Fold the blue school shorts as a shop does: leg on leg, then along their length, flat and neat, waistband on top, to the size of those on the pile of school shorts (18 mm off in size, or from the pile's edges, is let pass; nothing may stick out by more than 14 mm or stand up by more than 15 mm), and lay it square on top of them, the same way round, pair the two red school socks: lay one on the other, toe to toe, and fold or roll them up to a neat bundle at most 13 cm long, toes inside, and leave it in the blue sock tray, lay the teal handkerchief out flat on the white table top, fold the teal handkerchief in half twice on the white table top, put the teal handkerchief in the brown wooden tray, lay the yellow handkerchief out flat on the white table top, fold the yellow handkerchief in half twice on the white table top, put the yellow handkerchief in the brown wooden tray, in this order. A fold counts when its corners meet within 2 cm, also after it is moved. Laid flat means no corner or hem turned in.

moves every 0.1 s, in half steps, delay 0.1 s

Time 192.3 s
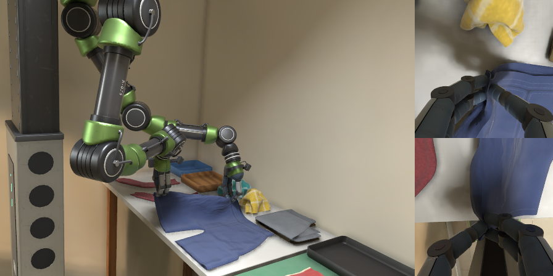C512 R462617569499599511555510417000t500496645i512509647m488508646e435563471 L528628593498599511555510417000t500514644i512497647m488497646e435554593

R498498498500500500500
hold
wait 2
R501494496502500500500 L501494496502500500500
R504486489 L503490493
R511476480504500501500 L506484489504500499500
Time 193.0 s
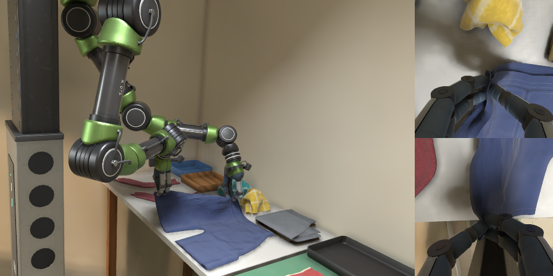C512 R463616568499599512555511417000t500496645i512509647m488508646e434563470 L528627593498599512556511418000t500514644i512497647m488497646e435554593

R514470474506500501500 L508482485506500501500
R518468469 L509480480506500501500
R519468467506500499500 L511480480506500501500
R521470464506500501500 L511482480506500501500
R523470464 L513482478
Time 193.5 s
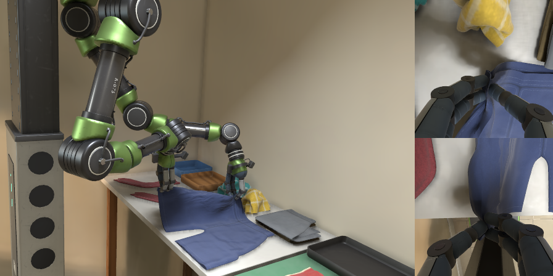C512 R466610562498599516555514418000t500496645i512509647m488508646e429562468 L531624589498599516555514418000t500514644i512497647m488497646e437553591

R523474464504500501500 L511484478506500501500
R523474462504500499500 L513484478506500499500
R523476462506500499500 L513484476506500499500
R522478460506500499500 L513486478506500499500
R524482460506500499500 L513488476506500501500
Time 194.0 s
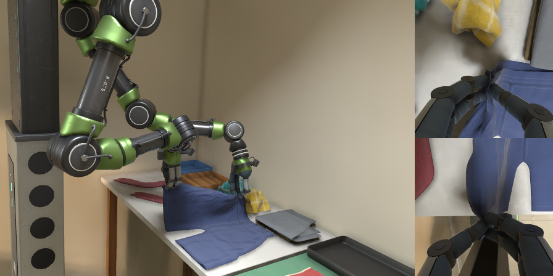C512 R472605554497598520555518418000t500496645i512509647m488508646e420560470 L534620585497598520555518419000t500514644i512497647m488497646e440551588

R524484460504500501500 L514490476
R526486460504500501500 L514490476504500501500
R526486458504500501500 L514490476506500499500
R526488458506500499500 L513492476506500499500
R524490460 L514492476506500499500
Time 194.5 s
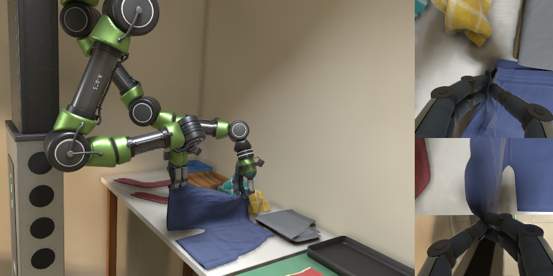C512 R478602546496597524555522419000t500496645i512509647m488508646e413559477 L537619579497597524555522420000t500514644i512497647m488497646e444548585

R516494471 L513496476506500501500
R506496487500500500500 L514496476
R499498496
L503498491
hold
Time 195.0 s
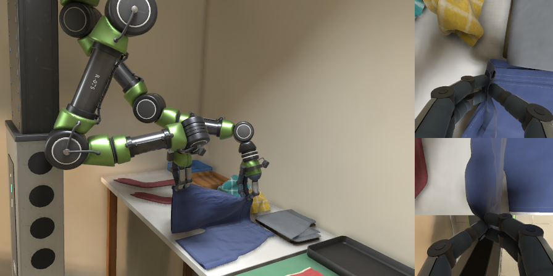C512 R480601541497596526555524420000t500496645i512509647m488508646e411560483 L540618575496596527555525420000t500513644i512497647m488497646e448544582

hold
hold
hold
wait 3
R496500503 L497498505
R495500505 L495498507 B500498499
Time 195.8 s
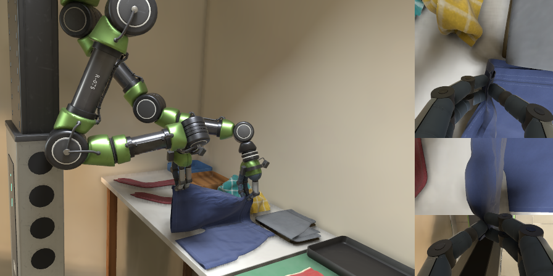C512 R480601541497596526555524420000t500496645i512509647m488508646e411560483 L540618575496596527555525420000t500513644i512497647m488497646e448544582

R493498509 L493498509 B500496499
R492498511500498500500 L492498511 B500495498
R492498513 L490498514 B500494498
R490500516 L489498520502498500500 B500493497
R487500520 L486498524 B499492497
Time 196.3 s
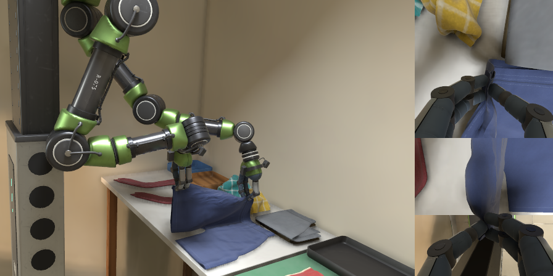C512 R481601541496597526555523420000t500496645i512509647m488508646e413560480 L541618574497596527555525420000t500513644i512497647m488497646e448545581

R485498522502498500500 L484498527 B499491497
R482498525 L480498529500498500500 B500489497
R482498527 L480498531 B500488496
R482500531500498500500 L479500536500498500500 B499488495
R483500533 L480500539500498500500 B499487495
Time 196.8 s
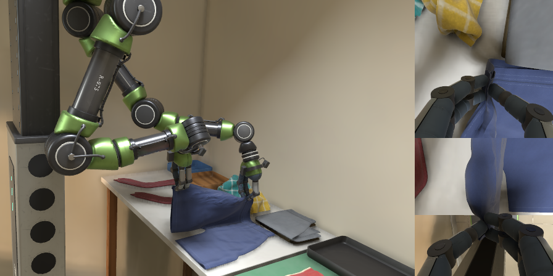C512 R481601541497596526555524420000t500496645i512509647m488508646e416560471 L541618574496596528555525420000t500513644i512497647m488497646e447548578

R479498536500498500500 L476498542500498500500 B500486495
R477498538500498500500 L474498542500498500500 B500485495
R476498540500496500500 L474498544500496500500 B499484494
R476498540 L473500547 B499483494
R474498540502496500500 L473498547 B499483494
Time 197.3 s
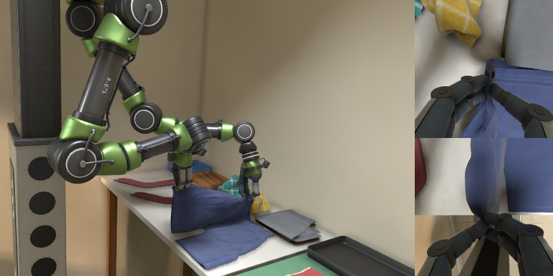C512 R481601541497597526555523420000t500496645i512509647m488508646e424560460 L541618574497596528555525420000t500513644i512497647m488497646e447552575

R476498542 L471498549500498500500 B499483494
R474500544502496500500 L471498551500496500500 B499483494
R474500544 L472498553 B500483494
R472500545 L471498551502496500500 B500482494
R475498546500498500500 L471500551 B499482493
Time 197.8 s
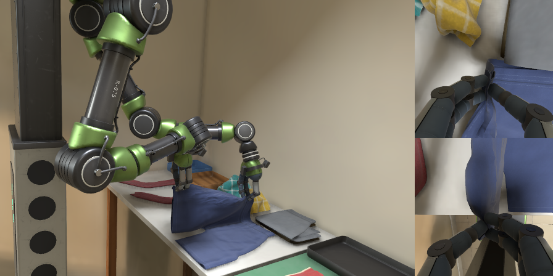C512 R481601540497596526555524420000t500496645i512509647m488508646e434562449 L541618574497596527555525420000t500513644i512497647m488497646e447556570

R474498544500496500500 L471500551502496500500 B499482493
R474498542 L471498549 B499483494
R474498544502496500500 L469498551500496500500 B499483494
R474498544 L471498551 B499483494
R474498542 L471500549 B500483494
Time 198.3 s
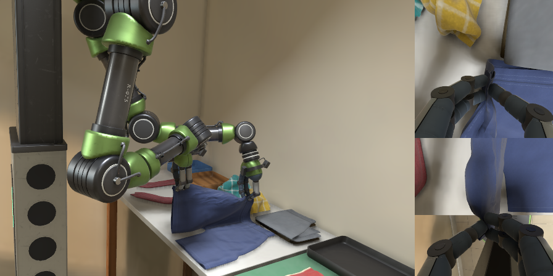C512 R481601540497596526555524420000t500496645i512509647m488508646e444564441 L541618574497596528555525420000t500513644i512497647m488497646e447558564

R476498540500498500500 L474498544500498500500 B500484494
R477500538500496500500 L476498544 B499485494
R479498538 L476498542500496500500 B499485495
R477498534 L476500540 B499486496
R478498532500498500500 L477498538 B500487496
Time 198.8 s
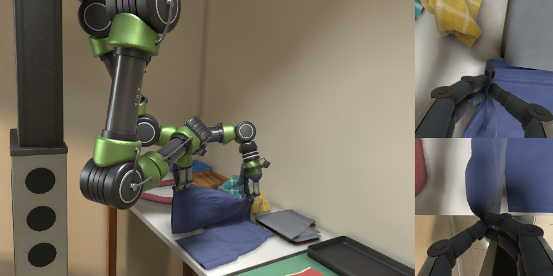C512 R481601541497596526555524420000t500496645i512509647m488508646e452565436 L541618574497596528555525420000t500513644i512497647m488497646e448560559

R480498531 L479498536500498500500 B500488495
R484500529500498500500 L481500533 B500489496
R486500526 L482500529 B499490496
R487500522500498500500 L484498525500498500500 B499491497
R485498519 L485496522 B500492497
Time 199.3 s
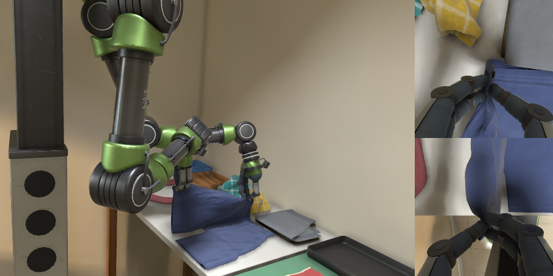C512 R481601541497597526555523420000t500496645i512509647m488508646e458566434 L541618574497596527555525420000t500513644i512497647m488497646e448561555

R488498516 L489498518 B500494498
R492498513502498500500 L492500515 B500495498
R494500511 L494500513 B500496499
R493498507 L493498509
R494498503500500500500 L495498505502498500500
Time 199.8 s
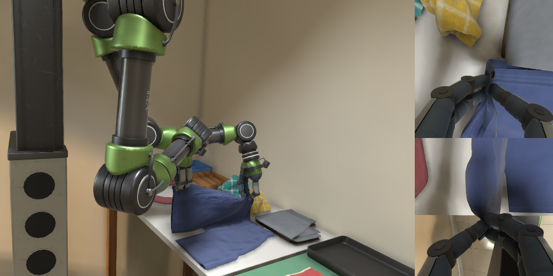C512 R481601541497596527555524420000t500496645i512509647m488508646e460567433 L541618574497596527555525420000t500513644i512497647m488497646e449562553

hold
hold
L498498498500500500500
hold
hold
hold
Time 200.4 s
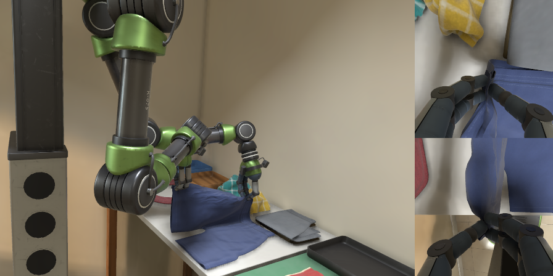C512 R480601541497596526555524420000t500496645i512509647m488508646e461567434 L540618575496596528555525420000t500513644i512497647m488497646e449562553

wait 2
R501500494 L499500496
R506502485 L503500491
R514506476502500502500 L508502487502500500500
R519508467 L511502482
R523510464505500503500 L511504480504500501500
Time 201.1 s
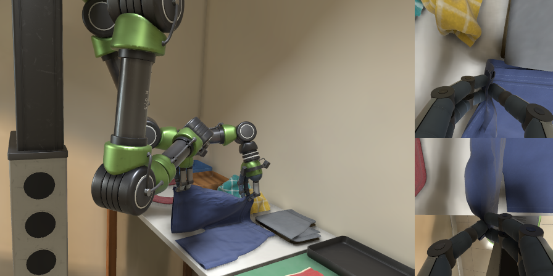C512 R482601539496596527555525420000t500496645i512509647m488508646e460566432 L541618574496596528555526421000t500513644i512497647m488497646e449562553

R523510462 L511504478
R523512462504500501500 L511504478504500499500
R523512464502500502500 L511504478504500499500
R521512464502500502500 L511506478
R521514464503498504500 L511506480504500501500
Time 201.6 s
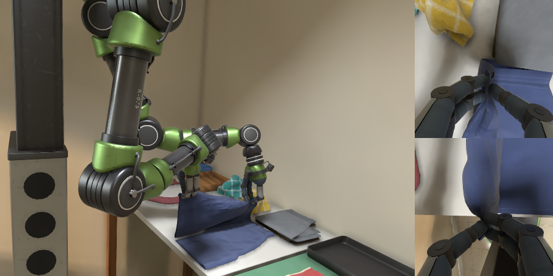C512 R487604531494595530554528421000t500496645i512509647m488508646e455565428 L544619569496595531555528421000t500513644i512497647m488497646e451561551

R521514464 L513506480504500501500
R523516462503500504500 L513506480504500501500
R523516464502500502500 L511506480504500499500
R523516464504500501500 L509506480504500499500
R521516466504500501500 L509508480504500501500
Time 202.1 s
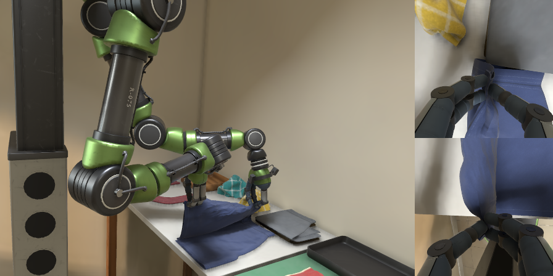C512 R492607523492594532554531422000t500496645i512509647m488508646e450564427 L547621565495594534555531422000t500513644i512497647m488497646e454560550

R519518465 L511506480504500501500
R519520465503500504500 L511508480504500501500
R521520464 L511508480504500499500
R521520466503500504500 L511508480506500499500
R521520466502500502500 L509508482506500501500
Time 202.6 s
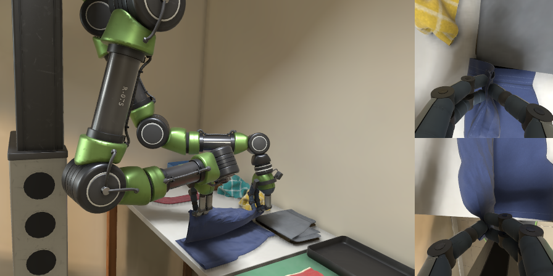C512 R497611516490593534553534423000t500496645i512509647m488508646e445564429 L550623561494593537555534423000t500513644i512497647m488497646e457558548

R520520469504500501500 L509510482
R519522467504498501500 L509510482504500501500
R520522469503498504500 L511510482504500501500
R522522468503500504500 L509510482506500501500
R520524469503500504500 L509510482506500501500
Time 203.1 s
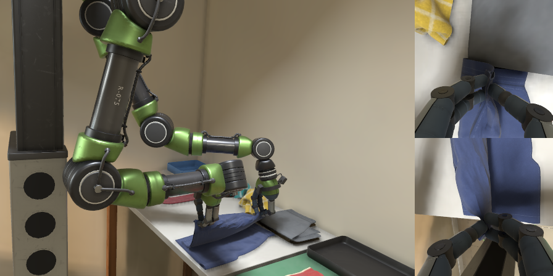C512 R502616509487592537553538424000t500496645i512509647m488508646e443564433 L552625557493591541554538425000t500513644i512497647m488497646e460557546

R518526469505500503500 L509510482506500499500
R518528469505500503500 L509510482506500499500
R518528471505500503500 L507512483506500501500i500521488
R518530473505500503500 L508514485506500501500
R516530473505498503500 L508514485506500501500
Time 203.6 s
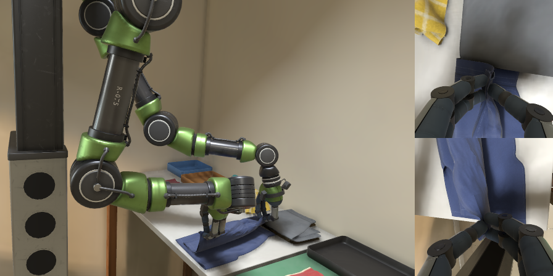C512 R506622503485590540552542426000t500496645i512509647m488508646e443565438 L554628553492589545554542427000t500513644i512497647m488497646e464555544

R514534476505498503500 L508516485506500501500
R513534476505500505500 L506516487508500501500
R511538480505500505500 L504516489508500501500
R508538485505500505500 L503516491509500503500
R505534491505498503500 L501516494509502503500
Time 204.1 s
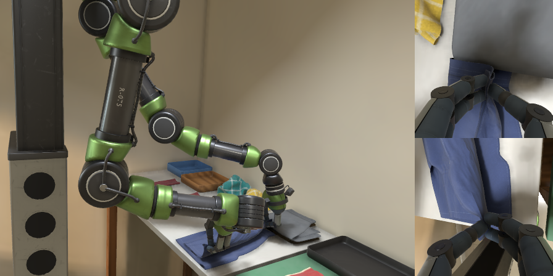C512 R509629498481588544551547428000t500496645i512509647m488508646e447566442 L556632551491586550554546429000t500513644i512497647m488497646e468552541

R503526495505500503500 L502512498
R500516498 L500508500504500499500
L498502500
hold
hold
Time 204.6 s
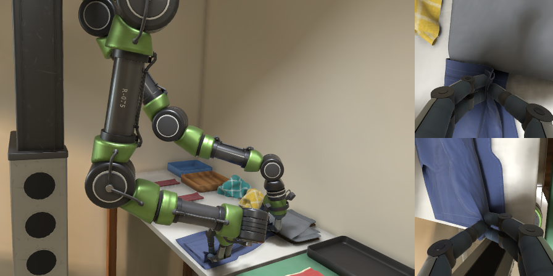C512 R510634497479586546550550429000t500496645i512509647m488508646e450566443 L557634550490584553553550431000t500513644i512497647m488497646e471550540

hold
R496488503498500498500 L498492502498500500500
R495476505495500497500 L496488503496500499500
R491462509493500495500 L495480507492500499500
R486452516493500493500 L490476512490500498500
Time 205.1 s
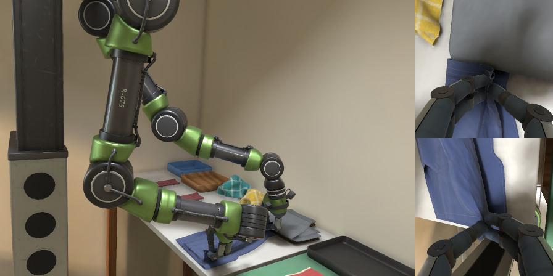C512 R510632497480587545550548428000t500496645i512509647m488508646e449566443 L557633550491585552553548430000t500513644i512497647m488497646e470551540

R480448525493500493500 L488474516488500498500
R477448532493500493500 L487474518490500498500
R473452536493502493500 L485476520490500498500
R473456538493502495500 L485478520491500497500
R471458539495500495500 L483480523491500497500
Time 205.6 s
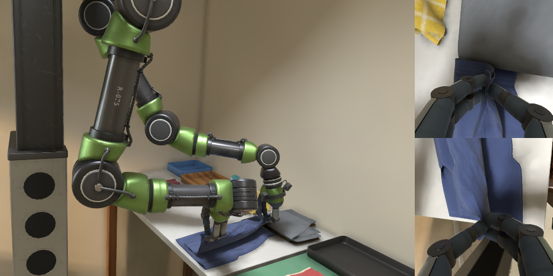C512 R506621503485591539552541425000t500496645i512509647m488508646e444565439 L554628554492589545554542427000t500513644i512497647m488497646e465554543

R471458539495500495500 L483482521491500497500
R471456539 L483484523
R471458539497500496500 L483484521494500499500
R470460539497500496500 L483484523494500499500
R470462541495500497500 L483484523494500499500
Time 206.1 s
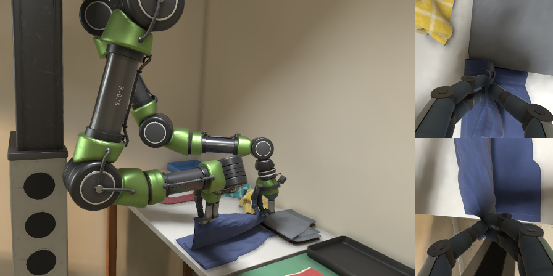C512 R500613511488593536553537424000t500496645i512509647m488508646e443564433 L551625558494591540554537425000t500513644i512497647m488497646e460557546

R468464543495502497500 L482484525494500499500
R468468545495502497500 L482486527494500499500
R467470548497500496500 L480488525494500499500
R465474548497500494500 L482486527494500499500
R465476548497500494500 L482486525494500499500
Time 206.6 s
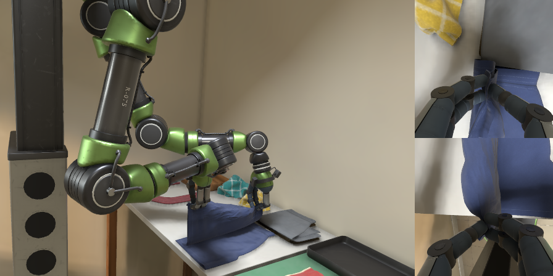C512 R494606521491594533554532422000t500496645i512509647m488508646e447564428 L548622563494593535555532423000t500513644i512497647m488497646e456559549

R465478548495500497500 L480486527494500499500
R465478548495500497500 L480488527494500499500
R467480548 L480488527494500499500
R470484541497500496500 L484490525496500499500
R477488532 L487494518496500499500
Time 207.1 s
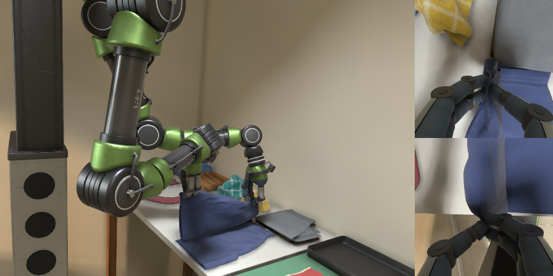C512 R487602531494595529555528421000t500496645i512509647m488508646e454565428 L544619569495595531555528421000t500513644i512497647m488497646e452560551

R485492519 L491496509
R491496507 L494498503
hold
hold
hold
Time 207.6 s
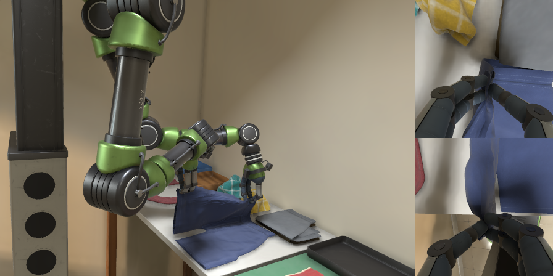C512 R485600534495596529555527421000t500496645i512509647m488508646e457566430 L543619571496595529555527421000t500513644i512497647m488497646e451561552

hold
hold
hold
hold
hold
hold
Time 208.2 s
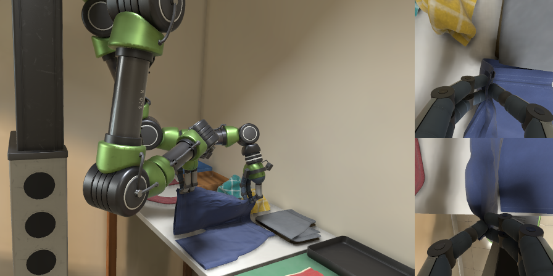C512 R485600534495596529555527421000t500496645i512509647m488508646e457566429 L543619571496595529555527421000t500513644i512497647m488497646e451561552

hold
R498506498 L500502498502500500500
R498516498502500502500 L501508496504500499500
R501528494505500503500 L503514491506500501500
R502534490505500503500 L504516487506500501500
R507538483505500503500 L508514485506500501500
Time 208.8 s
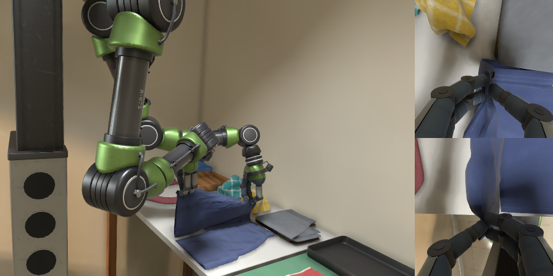C512 R485603534494595530555528421000t500496645i512509647m488508646e456566429 L543620570496595531555528421000t500513644i512497647m488497646e451561551

R511536478505500503500 L508512485506500501500
R516534475505500503500 L508510485
R518530473505500503500 L510508484506500501500
R518528469 L509508482
R517524467505500503500 L511508482506500501500
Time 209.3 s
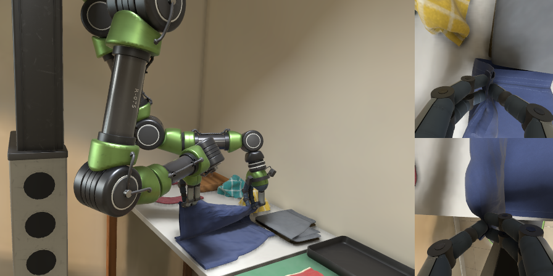C512 R488610530491594533554533422000t500496645i512509647m488508646e452565427 L545623567494593535555532423000t500513644i512497647m488497646e453560550

R519522467505500503500 L509510480506500501500
R521520466505500503500 L511510480506500501500
R521522466505500503500 L509510480506500501500
R519524467 L511510480506500501500
R519524467503498504500 L509510482506500501500
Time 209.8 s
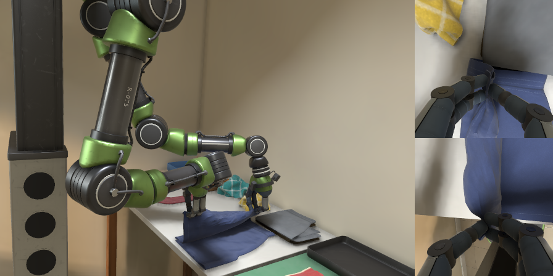C512 R492615523488592537553537424000t500496645i512509647m488508646e448564428 L548625563493592539554537424000t500513644i512497647m488497646e456559548

R520524469503498504500 L509510482506500501500
R520526469505500503500 L509510482
R520526469505500503500 L509510482506500499500
R518526469505500503500 L509510482506500501500
R518526471503500504500 L507510483506500501500
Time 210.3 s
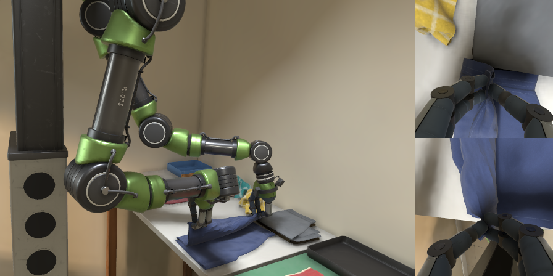C512 R497621516486591539552541425000t500496645i512509647m488508646e445564431 L550628560492590543554540426000t500513644i512497647m488497646e460557546

R518528471505500503500 L510510484506500501500
R520528471505500503500 L508512485506500501500
R520528471505498503500 L510512484508500501500
R518528471505498505500 L508514485508500501500
R516532473505498505500 L508516485508500501500
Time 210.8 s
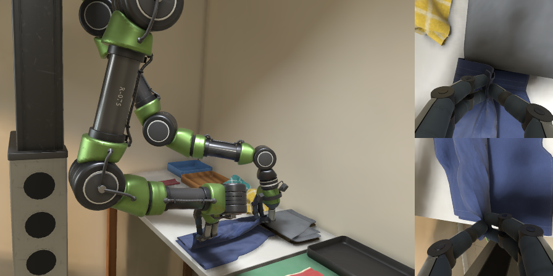C512 R501627510483589543551545427000t500496645i512509647m488508646e445565436 L552631556491587548554545428000t500513644i512497647m488497646e463555544

R514534476505500503500 L506516487506500501500
R511530480503500504500 L504514489506502501500
R506522485502500502500 L501512494
R501514492
L498502498502500500500
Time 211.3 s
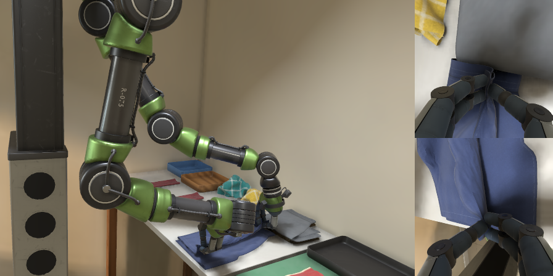C512 R504634505479587546550549429000t500496645i512509647m488508646e447566440 L554634554491585553553549431000t500513644i512497647m488497646e467553542

R498500500500500500500 L498500500
hold
hold
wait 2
R499504496 L500502498
R501508494 L501506496
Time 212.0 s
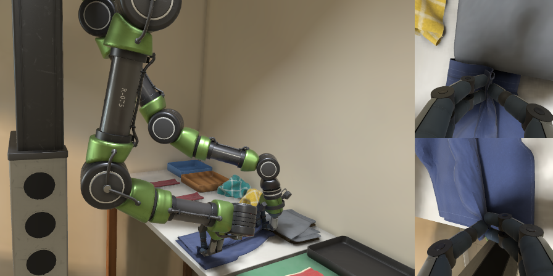C512 R504634505479586546550550429000t500496645i512509647m488508646e448566440 L554635554491584553553550431000t500513644i512497647m488497646e468552542

R500512490 L501508494
R500512490 L501508494
L501506496
hold
hold
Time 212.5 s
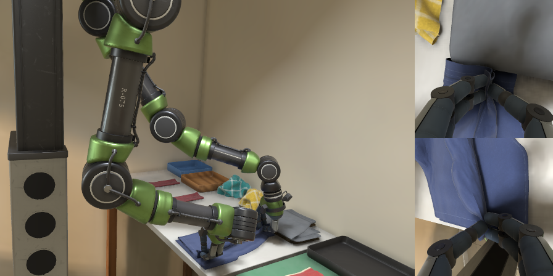C512 R505637503479586546550550429000t500496645i512509647m488508646e448566441 L555636553491584553553550431000t500513644i512497647m488497646e469551541

hold
R500498498t500526483i500479489m500481490 L498498500i500520488m500519489
Rt500515490i500488493m500490494 L500498498t500485493i500510493m500509494
R501498496t500493498i500505499m500507499 L500496498t500502499i500491498m500490499
R501498496t500477500i500517500m500518500 L501496496t500515502i500478500m500480500
R501496496t500474501i500520501m500520501 L501496496t500518503i500476501m500476501
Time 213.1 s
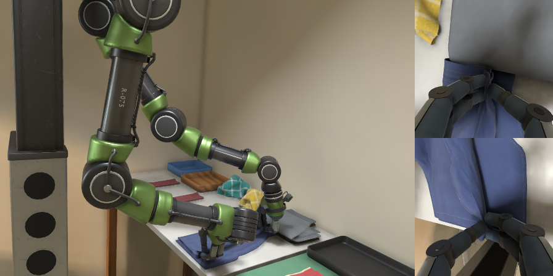C512 R505637502479586546550550429000t500495644i512509645m488509645e448566441 L555636552491584553553550431001t500512643i512494646m488495646e470551541

R499496496i500515501 L499496496
R499496496t500492501i500506501m500506501 L499496496t500505500i500493500m500491500
R499496496t500499500i500501500 L499496496t500501500
R501496496 L501496496
hold
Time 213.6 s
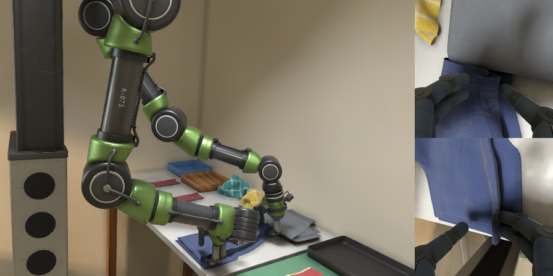C512 R506636501479586546550550429041t500470645i512528647m488528647e448566441 L556636551491584553553550431040t500529645i512472647m488472646e471551540

R501496496 L501496496
hold
L500496498
hold
hold
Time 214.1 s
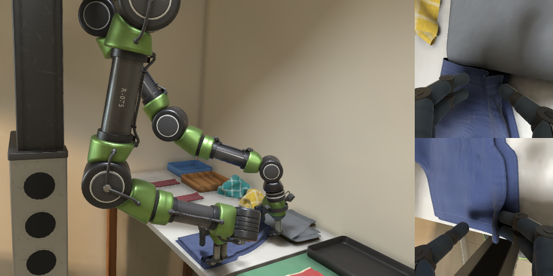C512 R506636501479586546550550429040t500471645i512527647m488528647e448566441 L556636551491584553553550431040t500529646i512472646m488472646e471550540

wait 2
R505500491 L503498491
R511498482 L507496483
R520496469498500500500 L514492470
R524492460494500499500 L516488461
R523478462490500498500 L514476461
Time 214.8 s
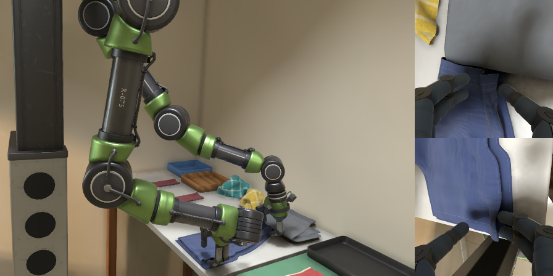C512 R508635498479586546550550429040t500471645i512527647m488528647e449566442 L558635548491584553553550431040t500529646i512472646m488472646e473549539

R520462471485500496500 L510464470498500498500
R516454485481498493500 L497456482493502491500
R514452500478500489500 L483454493485502484500
R518452509478500487500 L469452499483504480500
R520452513480500487500 L464448501483504480500
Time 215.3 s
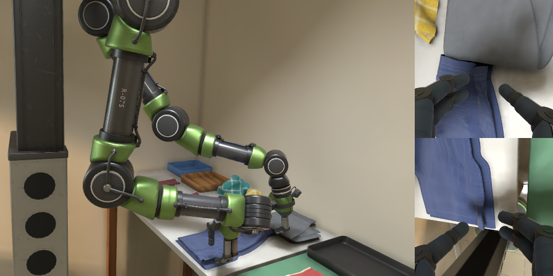C512 R513629492482592536552540424040t500471645i512527647m488528647e449566443 L560628542495586550554545429040t500529646i512472646m488472646e470551538

R524452514482500489500 L464446503483504482500
R525454516484500488500 L466448503485504484500
R525454516484500488500 L466448505485504484500
R525454516484502488500 L467446507485504484500
R521454517486502488500 L469444511485504484500
